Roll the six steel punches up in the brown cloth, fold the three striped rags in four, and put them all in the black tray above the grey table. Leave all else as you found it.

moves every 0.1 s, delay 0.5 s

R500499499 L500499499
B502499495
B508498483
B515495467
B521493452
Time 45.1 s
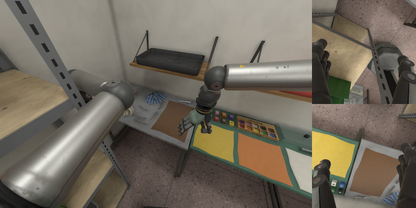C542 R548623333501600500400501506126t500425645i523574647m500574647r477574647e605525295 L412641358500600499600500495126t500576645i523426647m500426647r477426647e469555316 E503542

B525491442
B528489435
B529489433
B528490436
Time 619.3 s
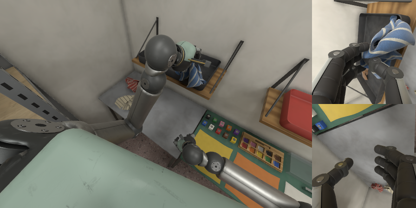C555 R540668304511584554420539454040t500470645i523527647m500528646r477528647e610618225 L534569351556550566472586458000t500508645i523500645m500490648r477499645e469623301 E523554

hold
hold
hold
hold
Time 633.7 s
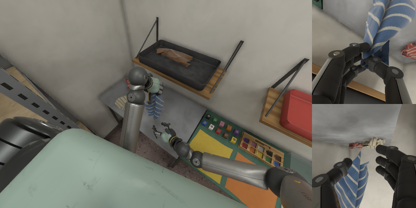C555 R504680330447545572421504439044t500468645i523530647m500530646r477530647e603613251 L500623360533582546406528519000t500507645i523501645m500490648r477500645e465636268 E523554

R493498510
R493498509
R493498508
R496498505
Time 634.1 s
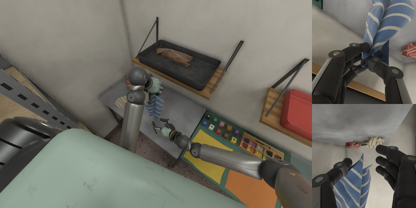C555 R501681337443544569424503435044t500468645i523530647m500530646r477530647e600612256 L500623360533582546406528519000t500507645i523501645m500490648r477500645e465636268 E523554

hold
hold
hold
hold
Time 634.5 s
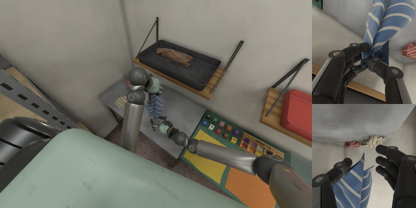C555 R498681341443544569424503435044t500468645i523530647m500530646r477530647e596612259 L500623360533582546406528519000t500507645i523501645m500490648r477500645e465636268 E523554

hold
hold
hold
hold
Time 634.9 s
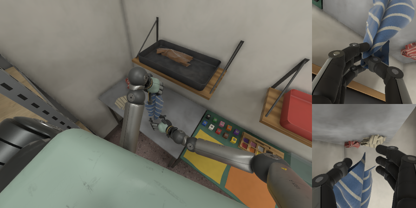C555 R497680342443544570424503435044t500468645i523530647m500530646r477530647e596612259 L500623360534582546406528519000t500507645i523501645m500490648r477500645e465636268 E523554

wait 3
R499500499t500501500i500498500m500499500r500498500
R498500500t500505500i500495500m500495500r500495500
hold
Rt500505500i500495500m500495500r500495500
Rt500505500i500495500m500495500r500495500
Rt500505500i500495500m500495500r500495500
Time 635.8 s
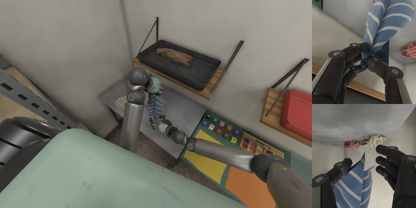C555 R497681342443544570424503435044t500468645i523530647m500530646r477530647e596612259 L500623360534582546406528519000t500507645i523501645m500490648r477500645e465636268 E523554

Rt500505500i500495500m500495500r500495500
Rt500505500i500495500m500495500r500495500
Rt500505500i500495500m500495500r500495500
Rt500505500i500495500m500495500r500495500
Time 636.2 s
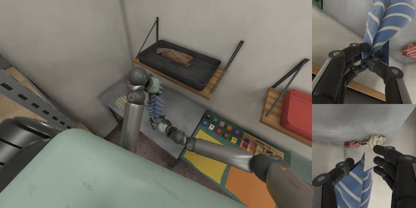C555 R497681343443544570424503435034t500473645i523524647m500525646r477524647e595612259 L500623360534582546406528519000t500507645i523501645m500490648r477500645e465636268 E523554

Rt500505500i500495500m500495500r500495500
Rt500505500i500495500m500495500r500495500
Rt500505500i500495500m500495500r500495500
Rt500505500i500495500m500495500r500494500
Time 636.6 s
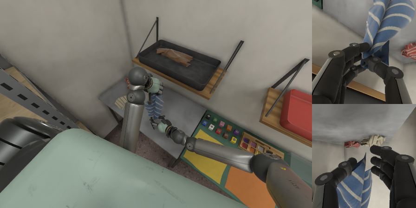C555 R497681343443544570424503435022t500479645i523519647m500519646r477519647e595612259 L500623360534582546406528519000t500507645i523501645m500490648r477500645e465636268 E523554

Rt500505500i500495500m500495500r500494500
Rt500505500i500495500m500495500r500494500
Rt500505500i500495500m500495500r500494500
Rt500505500i500495500m500495500r500494500
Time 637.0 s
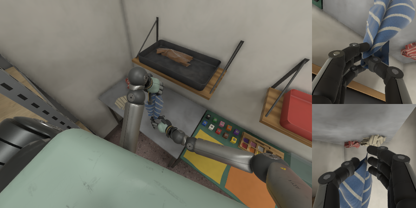C555 R497681343443544570424503435012t500484645i523513647m500513647r477513647e595612259 L500623360534582546406528519000t500507645i523501645m500490648r477500645e465636268 E523554

Rt500505500i500494500m500495500r500494500
Rt500506500i500494500m500494500
Rt500507499m500492499r500497499
Rt500505498i500498499m500495498r500497499
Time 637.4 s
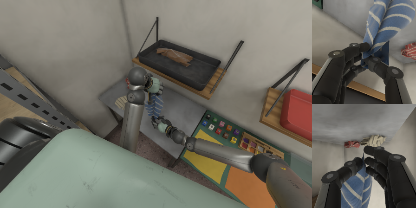C555 R497681343443544570424503435001t500489645i523508647m500508647r477507647e595612259 L500623360534582546406528519000t500507645i523501645m500490648r477500645e465636268 E523554

Rt500511495i500496498m500491496r500495498
Rt500516492i500494497m500488495r500493497
Rt500517492i500494497m500487495
hold
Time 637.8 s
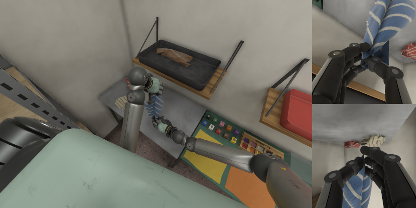C555 R497681343443544570424503435000t500490647i523501647m500507649r477501647e595612259 L500623360534582546406528519000t500507645i523501645m500490648r477500645e465636268 E523554

hold
hold
hold
hold
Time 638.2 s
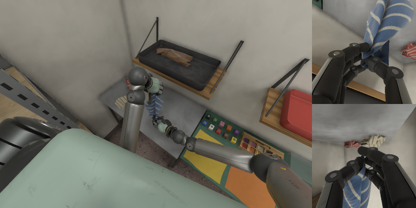C555 R497681343443544570424503435000t500492646i523496644m500508649r477496645e595612259 L500623360534582546406528519000t500507645i523501645m500490648r477500645e465636268 E523554

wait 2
R506496492499502498500 L497501499499498499500
R513493486498504495500 L494503500499496498500
R517491483497504494500 L493503500499495498500
R517490483497504494500 L492503499498495498500
R516491483497504493500 L492505500498496498500
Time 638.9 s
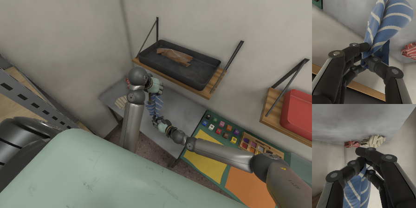C555 R497681343443544570424503435000t500493646i523495643m500509649r477495644e595612259 L500623360534582546406528519000t500507645i523501645m500490648r477500645e465636268 E523554

R515492484498503493500 L493507500499496498500
R516491485498504494500e514491495 L493508499499495498500
R516489485497504495500 L492508498498495499500
R516489485497504494500 L491510498497494499500
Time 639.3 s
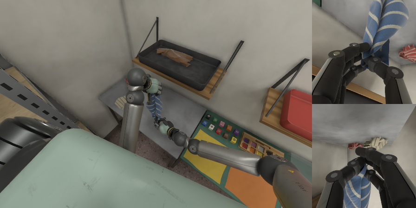C555 R503678337450550571421507439000t500493646i523494643m500509649r477495644e603610256 L498625360533582546406530513000t500507645i523501645m500490648r477500645e464636267 E523554

R516489485497504494500 L491513498497494498500
R515488486497504494500 L492515498498494498500
R516487487497504494500 L493515497498494498500
R516487487497504494500 L492515497497494499500
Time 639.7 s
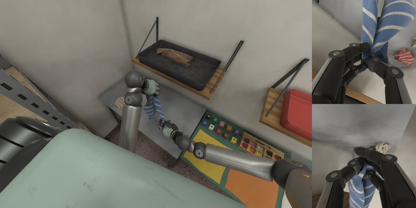C555 R510674331459557571418512444000t500493646i523494643m500509649r477495644e609606253 L495628360532582546406534506000t500507645i523501645m500490648r477500645e464637264 E523554

R515489487497504495500 L492514497497494499500
R509493492498502497500 L494509498
hold
hold
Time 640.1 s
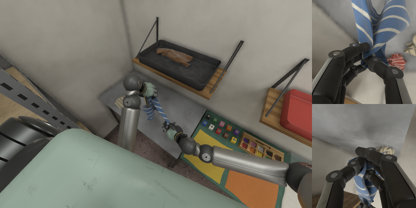C555 R518669324469564571416517448000t500493646i523494643m500509649r477495644e614603250 L491634360530584546407536496000t500507645i523501645m500490648r477500645e462637259 E523554

hold
hold
hold
hold
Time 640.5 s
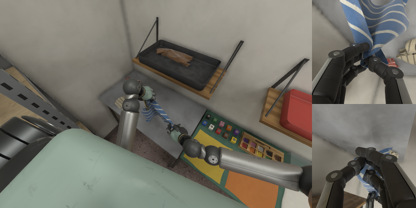C555 R523665321476568570415520451000t500494646i523494643m500509649r477495644e617601248 L489639359529585545408537489000t500507645i523501645m500490648r477500645e461638257 E523554

hold
hold
hold
hold
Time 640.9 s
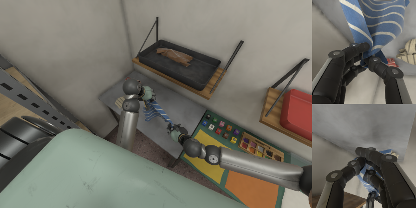C555 R523666321476568569415520451000t500494646i523494643m500509649r477495644e617601248 L489639359529585545408537489000t500507645i523501645m500490648r477500645e460638257 E523554

hold
hold
hold
hold
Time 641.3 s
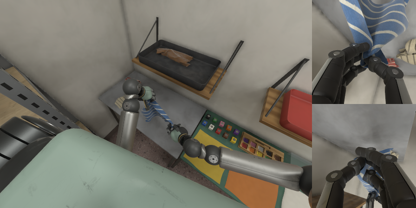C555 R523666321476568569415520451000t500494646i523494643m500509649r477495644e617601248 L489639359529585545408537489000t500507645i523501645m500490648r477500645e460638257 E523554

hold
hold
hold
hold
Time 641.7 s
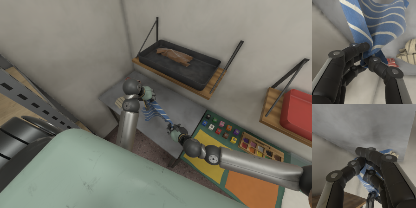C555 R523666321476568569415520451000t500494646i523494643m500509649r477495644e617601248 L489639359529585545408537489000t500507645i523501645m500490648r477500645e460638257 E523554

hold
hold
hold
hold
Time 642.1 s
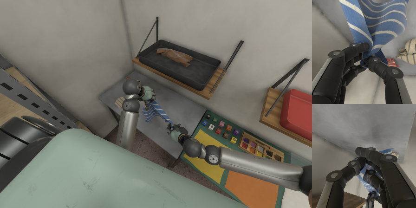C555 R523666321476568569415520451000t500494646i523494643m500509649r477495644e617601248 L489639359529585545408537489000t500507645i523501645m500490648r477500645e460638257 E523554

hold
hold
hold
hold
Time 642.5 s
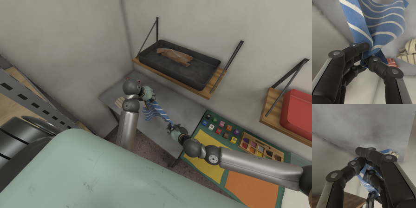C555 R523666321476568569415520451000t500494646i523494643m500509649r477495644e617601248 L489639359529585545408537489000t500507645i523501645m500490648r477500645e460638257 E523554

hold
hold
hold
hold
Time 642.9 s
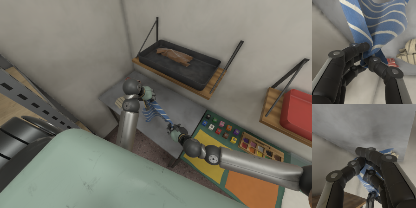C555 R523666321476568569415520451000t500494646i523494643m500509649r477495644e617601248 L489639359529585545408537489000t500507645i523501645m500490648r477500645e460638257 E523554

R502508502499501498500e497500505 L503510503499498500500
R505516505497502497500 L506521508499497500500
R505519506497503497500 L507524511499497500500
R505519505497503497500 L508523510498498500500
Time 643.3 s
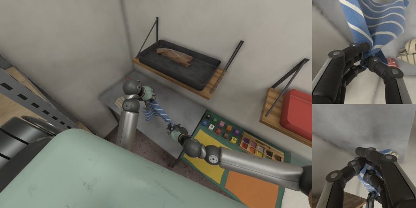C555 R523666321476568569415520451000t500494646i523494643m500509649r477495644e617601248 L489639359529585545408537489000t500507645i523501645m500490648r477500645e460638257 E523554

R506518505497502497500 L509523510499498500500
R505516505497502498500 L510522511499497500500
R505514504498501498500 L511520512499497500500
R505513504 L511519513500498500500
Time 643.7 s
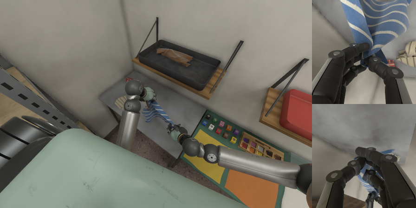C555 R525670322479570568415522452000t500494646i523494643m500509649r477495644e615602250 L490645362527585545408537486000t500507645i523501645m500490648r477500645e458638258 E523554

R504512504499500499500 L511520512500498501500
R504512504498501499500 L513520512500498501500
R504512503498501499500 L512520513500497500500
R503511502499500499500 L511520512
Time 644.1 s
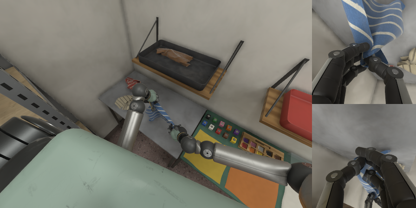C555 R527678325484574566414523454000t500494646i523494643m500509649r477495644e612604251 L495656367525586543409536481000t500507645i523501645m500490648r477500645e457638261 E523554

R504511501 L512520511500498500500
R504511500500500499500 L512521510499497500500
R503511500 L511521510499497500500
R502510500 L510520509499498500500
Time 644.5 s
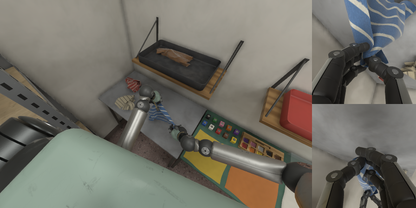C555 R529684327486576564414523454000t500494646i523494643m500509649r477495644e610606251 L500665373523587544409535478000t500507645i523501645m500490648r477500645e455638267 E523554

R502506499 L506512506
Re500498503
hold
hold
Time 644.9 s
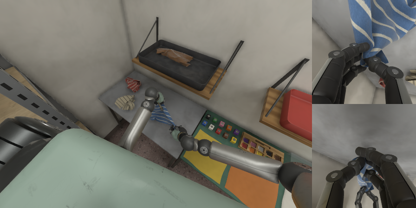C555 R531690328487576564415524454000t500494645i523494643m500509649r477495645e609607251 L505675378521588543410535473000t500507645i523501645m500490648r477500645e457637272 E523554

R499499499
hold
L500500500
L503507502e507498503
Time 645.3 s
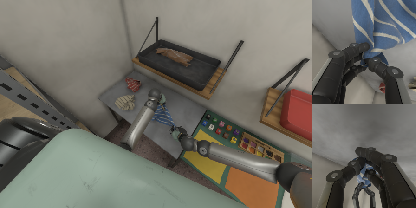C555 R532692328487576563415524454000t500494645i523494643m500509649r477496645e609607252 L508679380520588543410534472000t500507645i523501645m500490648r477500645e459636273 E523554

L506514505
L508517506500499501500
L507517505499499501500
L504510503
hold
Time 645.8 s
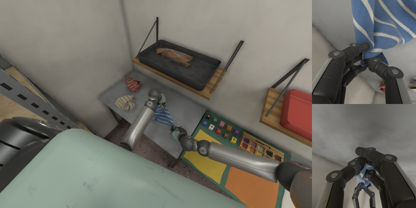C555 R532692328487576563415524454000t500494645i523494643m500509649r477496645e609607252 L508680380520588543410534472000t500507645i523501645m500490648r477500645e460636273 E523554

hold
hold
L500498500t500491496
L500497501t500498498i500494501m500504497r500494501
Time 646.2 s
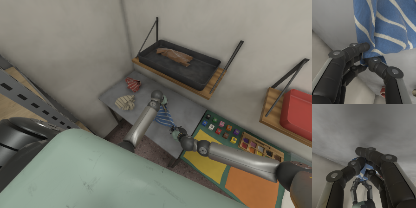C555 R532692328487576563415524454000t500494645i523494643m500509649r477496645e609607252 L511687383519589542410533471000t500507645i523501645m500490648r477500645e462635276 E523554

L500496500t500512500i500485501m500491498r500481502
L499496500t500521500i500473502m500488498r500476502
L499496499t500523500i500475501m500484499r500482501
L499496499t500516500i500482501m500487500r500486500
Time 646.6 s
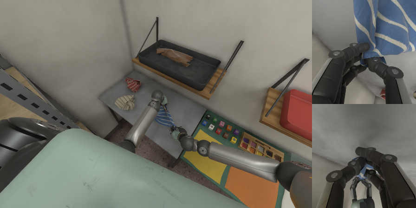C555 R532692328487576563415524454000t500494645i523494643m500509649r477496645e609607252 L511687383519589542410533471000t500507645i523501645m500490648r477500645e462635277 E523554

L499496499t500508500
L499495498i500497500
L497489497498500500500
L494483495497500500500
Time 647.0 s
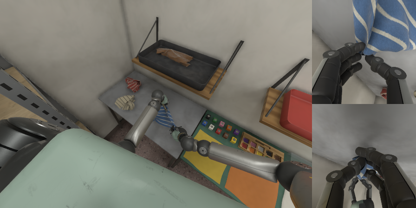C555 R532692328487576563415524454000t500494645i523494643m500509649r477495644e609607252 L511686383519589542410533471018t500519645i523484646m500483646r477483647e462635277 E523554

L491479493496501500500
L488479490495501501500
L483483484494500502500
L478490478493500502500
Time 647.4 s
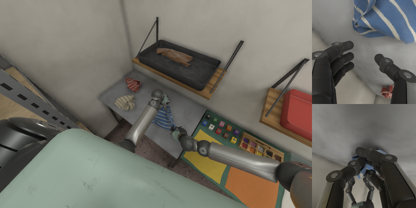C555 R532692328487576563415524454000t500494645i523494643m500509649r477495644e609607252 L511684383519589542410533471040t500530645i523472647m500472646r477473646e462635277 E523554

L475495475492500502500
L475499474492500503500
L477504475492500503500
L479509476492499504500
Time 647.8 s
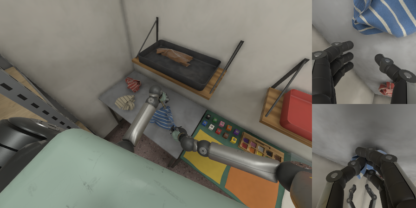C555 R532692328487576564415524454000t500494645i523494643m500509649r477495644e609607252 L507676379519591536410531470040t500530645i523472646m500472646r477472646e459636276 E523554

L482514478492499504500
L484518480492499504500
L485519481492498504500
L487517482493498504500
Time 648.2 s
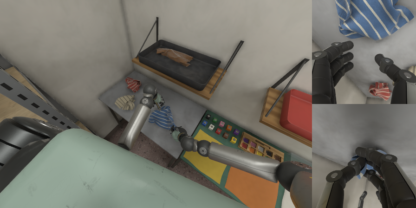C555 R532692328487576564415524454000t500494645i523494643m500509649r477495644e609607252 L496675368515596525409523467040t500530645i523472646m500472646r477472646e455637271 E523554

L492511488496499503500
hold
hold
hold
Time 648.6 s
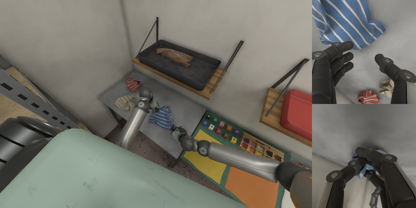C555 R532692328487576564415524454000t500494645i523494643m500509649r477495644e609607252 L489682359510599513408514463040t500530645i523472646m500472646r477472646e451638267 E523554

hold
L498511493497496502500
L496522488494492505500
L496526487493491506500
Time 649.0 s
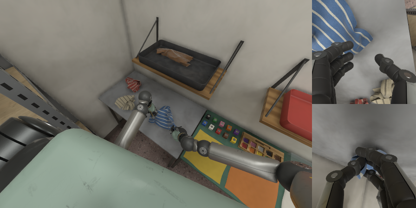C555 R532692328487576564415524454000t500494645i523494643m500509649r477495644e609607252 L486686355506599509408509461040t500530645i523472646m500472646r477472646e450638267 E523554

L497525489494492505500
L499521492497495502500
L499516496
L500512498
L500509499
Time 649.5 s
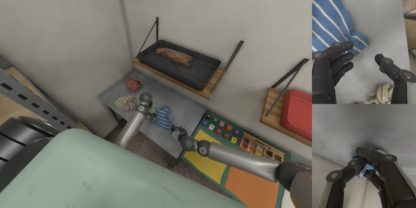C555 R532692328487576564415524454000t500494645i523494643m500509649r477495644e609607252 L485692352501600503411502454040t500530645i523472646m500472646r477472646e448638268 E523554

L499507500
L499505500
L500503499
hold
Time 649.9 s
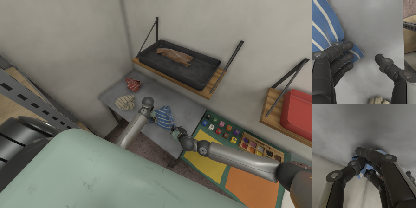C555 R532692328487576564415524454000t500494645i523494643m500509649r477495644e609607252 L484701349498600498415497448040t500530645i523472646m500472646r477472646e449638268 E523554

hold
hold
Lt500497500i500503500m500503500r500503500
L500501499t500495500i500505500m500504500r500504500
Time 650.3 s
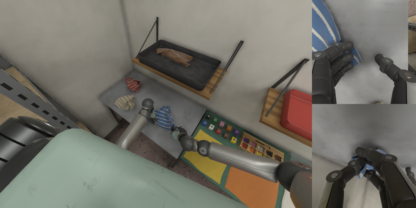C555 R532692328487576564415524454000t500494645i523494643m500509649r477495644e609607252 L484704349498600499415497448040t500530645i523472646m500473646r477473646e449638268 E523554

L501501500500500499500
Lt500495500i500504500m500504500r500504500
L500500499501500499500t500495500i500504500m500504500r500504500
L500500499t500495500i500504500
L501500499t500495500i500504500m500504500r500504500
L501500500500500499500t500495500i500504500
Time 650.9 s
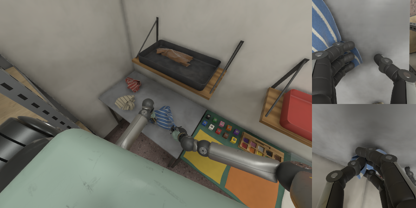C555 R532692328487576564415524454000t500494645i523494643m500509649r477495644e609607252 L485704350499600499415499448033t500527645i523476646m500476646r477476646e450638268 E523554

Lt500495500i500504500m500503500r500503500
L500500499501500499500t500495500i500504500m500503500r500503500
L501500500501500499500t500495500i500504500m500503501r500503501
Lt500495500i500504500m500503501r500503501
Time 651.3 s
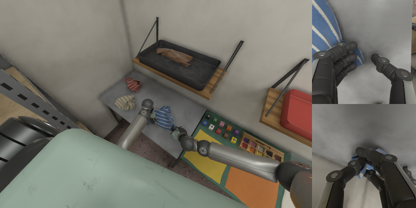C555 R532692328487576564415524454000t500494645i523494643m500509649r477495644e609607252 L485704350500600500415500448024t500521645i523480646m500480646r477480646e450638267 E523554

L501500500501500499500t500495500i500504500m500504500r500504500
Lt500495500i500504500m500505500r500505500
Lt500495500i500504500m500505500r500505500
Lt500496500i500504500r500504500
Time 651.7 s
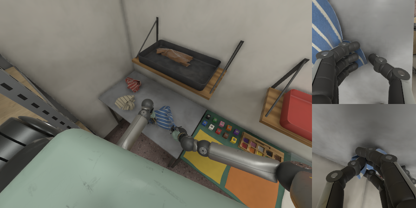C555 R532692328487576564415524454000t500494645i523494643m500509649r477495644e609607252 L486704350502600501415502448016t500516645i523485646m500483646r477483646e451638266 E523554

Lt500496500i500504500m500504500r500505500
Lt500496500i500504500m500504500r500504500
Lt500495500i500504500m500504500r500504500
Lt500495500i500504500m500505500r500505500
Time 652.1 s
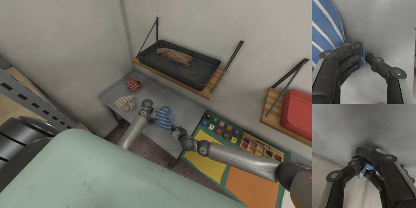C555 R532692328487576564415524454000t500494645i523494643m500509649r477495644e609607252 L486704350502600502415503448005t500511645i523489646m500488646r477488646e451638266 E523554

Lt500494499i500505500m500506499r500505500
Lt500499499i500505500m500501499r500505500
Lt500497499i500502500m500503499r500503500
Lt500493497i500501499m500506498r500502499
